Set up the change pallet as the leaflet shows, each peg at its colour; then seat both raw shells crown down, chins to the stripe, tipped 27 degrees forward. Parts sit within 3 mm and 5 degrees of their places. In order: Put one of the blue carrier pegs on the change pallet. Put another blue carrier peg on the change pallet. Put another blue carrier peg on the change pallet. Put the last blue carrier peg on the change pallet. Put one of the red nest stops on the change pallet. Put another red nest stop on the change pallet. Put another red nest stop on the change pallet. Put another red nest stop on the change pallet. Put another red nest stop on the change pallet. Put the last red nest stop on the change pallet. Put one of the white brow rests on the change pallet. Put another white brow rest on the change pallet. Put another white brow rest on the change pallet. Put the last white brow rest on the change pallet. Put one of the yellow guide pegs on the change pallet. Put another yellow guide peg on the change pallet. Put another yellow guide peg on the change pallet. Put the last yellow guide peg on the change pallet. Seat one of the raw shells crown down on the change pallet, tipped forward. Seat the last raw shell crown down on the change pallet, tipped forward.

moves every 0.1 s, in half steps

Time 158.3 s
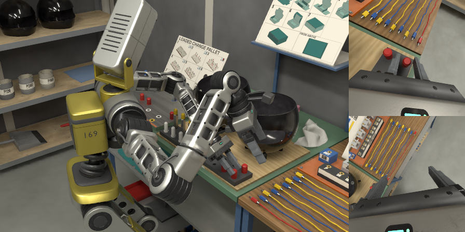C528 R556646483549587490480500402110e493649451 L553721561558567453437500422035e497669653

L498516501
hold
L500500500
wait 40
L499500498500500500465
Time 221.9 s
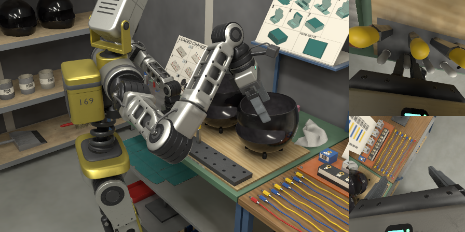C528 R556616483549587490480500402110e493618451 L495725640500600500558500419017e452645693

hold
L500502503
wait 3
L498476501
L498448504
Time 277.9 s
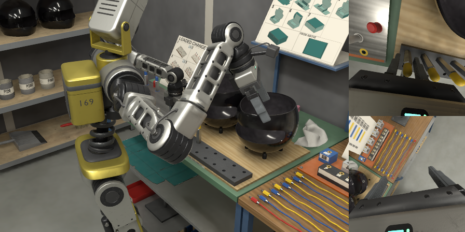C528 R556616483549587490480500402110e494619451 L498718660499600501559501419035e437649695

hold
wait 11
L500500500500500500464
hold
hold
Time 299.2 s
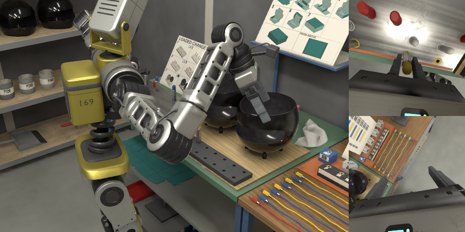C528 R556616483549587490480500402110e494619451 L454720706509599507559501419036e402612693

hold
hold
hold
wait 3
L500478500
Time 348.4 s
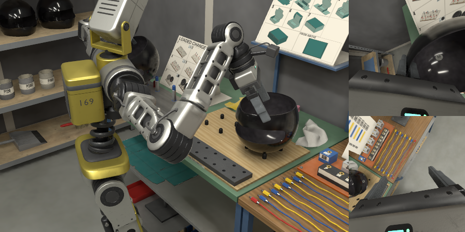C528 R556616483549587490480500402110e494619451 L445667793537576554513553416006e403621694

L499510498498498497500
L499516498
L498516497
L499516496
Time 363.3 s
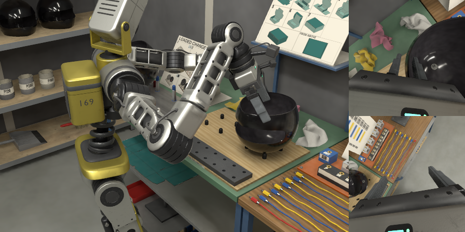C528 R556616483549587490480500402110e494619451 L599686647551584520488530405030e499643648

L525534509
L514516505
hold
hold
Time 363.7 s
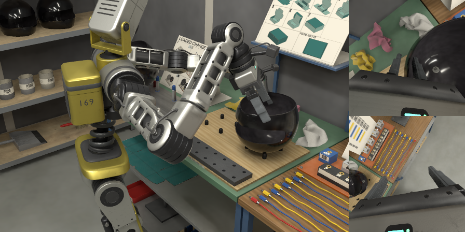C528 R556616483549587490480500402110e494619451 L601689647552583520488530405030e501641641

L500500503
hold
hold
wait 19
L500500500500500500470
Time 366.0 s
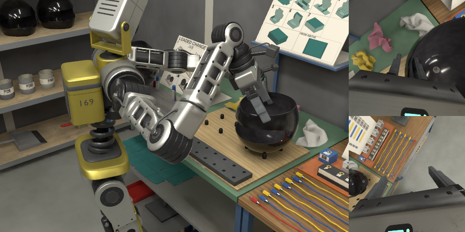C528 R556616483549587490480500402110e494619451 L601689648552583520488530405030e501641641

hold
hold
hold
hold
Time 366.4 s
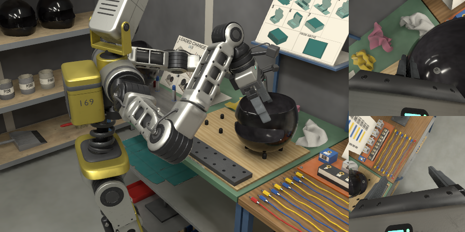C528 R556616483549587490480500402110e494619451 L601689648551583520488531406006e501641641

hold
hold
hold
L500494500
hold
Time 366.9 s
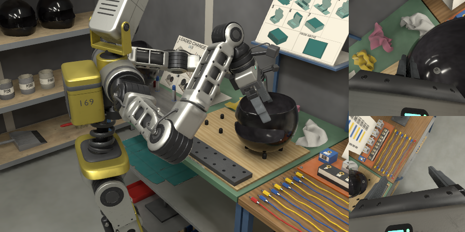C528 R556616483549587490480500402110e494619451 L601689648552583521488532406006e501641641

hold
L499496498
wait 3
L499484498
L499470498
L500450497
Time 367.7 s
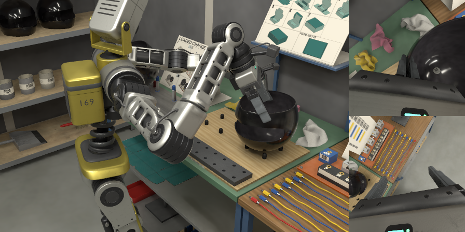C528 R556616483549587490480500402110e494619451 L601687648552583521488532406006e501640642

L496434498493500501500
L483428508493500498500
L466432524496498495500
L445446543501498494500
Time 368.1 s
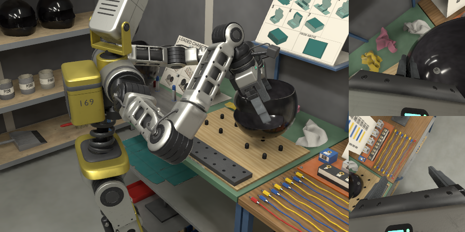C528 R556616483549587490480500402110e494619451 L598673650553582521488531406006e498639651

L431458551501498494500e447520598
L423468558501496494500
L422474559501496492500
L420478560501498492500
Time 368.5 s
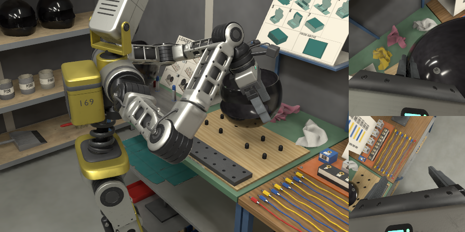C528 R556616483549587490480500402110e494619451 L585666660556579524491535407006e486643670

L418482561499498493500
L418482561499496493500
L420484560499496493500
L420484560502498493500
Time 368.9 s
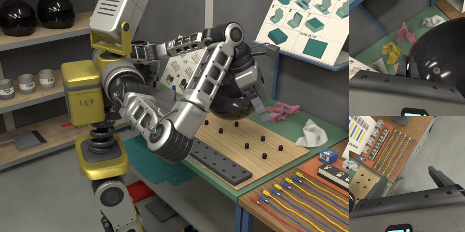C528 R556616483549587490480500402110e494619451 L566662675561574527495538408006e469647684

L420486560501498492500
L420488563501496492500
L420486563499496493500e400480541
L418488561501496494500
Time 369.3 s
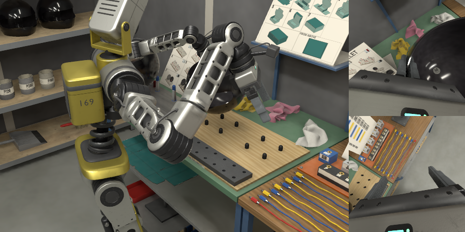C528 R556616483549587490480500402110e494619451 L550660688565570530498541409006e449645694

L420488560501496492500
L420490560501498492500
L421488562502498493500
L420490560502498493500
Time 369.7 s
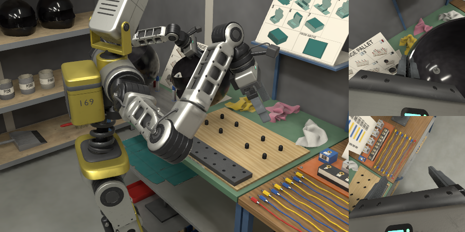C528 R556616483549587490480500402110e494619451 L533658702569565533502544410006e425636698

L420490560501496492500
L420492560499496493500
L420492560501498494500
L420496560502498493500e429410462
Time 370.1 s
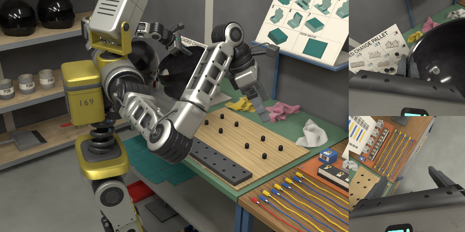C528 R556616483549587490480500402110e494619451 L516657715572560536506546411006e405615695

L418496561502496493500
L420500560501496492500
L423504560501496492500
L424514559501496492500
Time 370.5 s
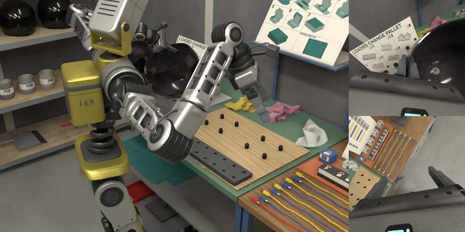C528 R556616483549587490480500402110e494619451 L499657729575554539510548413006e394602686

L428524554502498493500
L448534538499498496500
L470536521498498497500
L491524505
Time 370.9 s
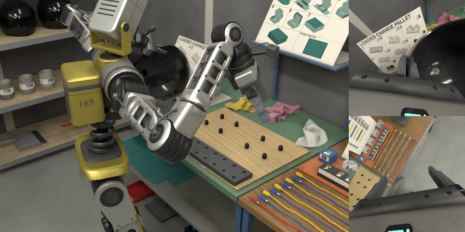C528 R556616483549587490480500402110e494619451 L488664738576550541513550414006e389604684

L498508497
hold
hold
hold
L500500497496500498500
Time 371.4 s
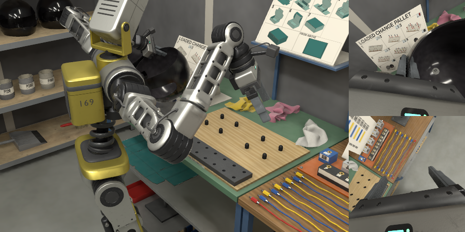C528 R556616483549587490480500402110e494619451 L488665738576550541513550414006e389605684

hold
hold
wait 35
L498504497499500498500
L498512497500500497500
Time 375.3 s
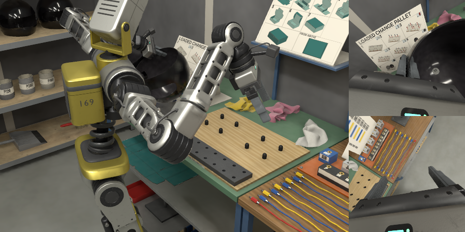C528 R556616483549587490480500402110e494619451 L487666738576550541513551415006e389606684

L499518496502500496500
L499520496500500497500
L498520494
L499516496
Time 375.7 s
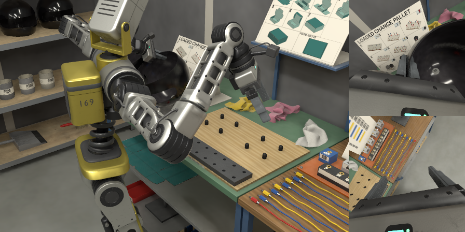C528 R556616483549587490480500402110e494619451 L487670738577548542514552416006e386614684

L500512497
L500508497
L499504496499500498500
hold
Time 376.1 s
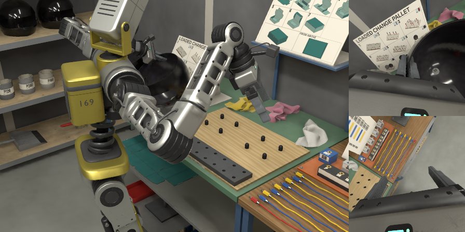C528 R556616483549587490480500402110e494619451 L487672738577548543514553416006e386616685

hold
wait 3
L500500497
hold
hold
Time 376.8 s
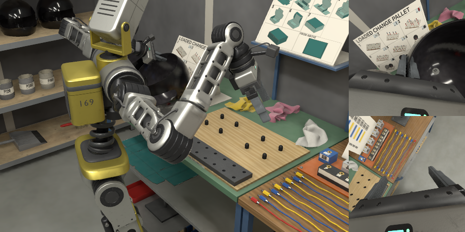C528 R556616483549587490480500402110e494619451 L487672738577548543514553416006e386617685

hold
L500502497500500500523
hold
L499502498500500500500
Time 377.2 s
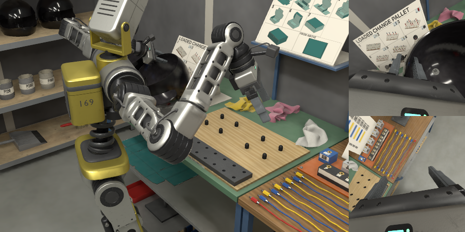C528 R556616483549587490480500402110e494619451 L488672737577548543514553416029e386617685

hold
L500502500
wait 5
L498500501
hold
hold
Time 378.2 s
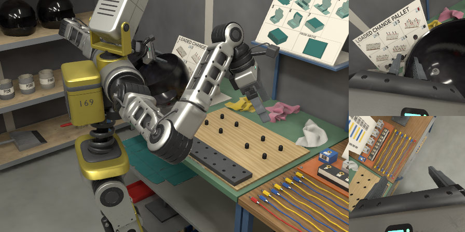C528 R556616483549587490480500402110e494619451 L487672737577548543514553416029e386617685

hold
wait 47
L492494496
L481488489
L467478480
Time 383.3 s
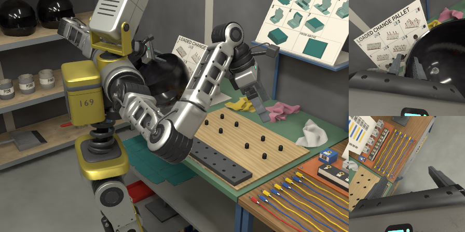C528 R556616483549587490480500402110e494619451 L485671737577548543514553416029e384616683

L458470472
L453456463
L458442456
L476428453
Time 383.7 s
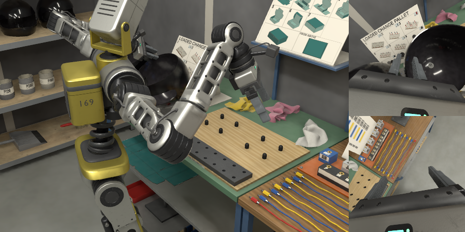C528 R556616483549587490480500402110e494619451 L476662729576548543514553416029e377605674

L497424451
L510436461
L515452473
L510474487
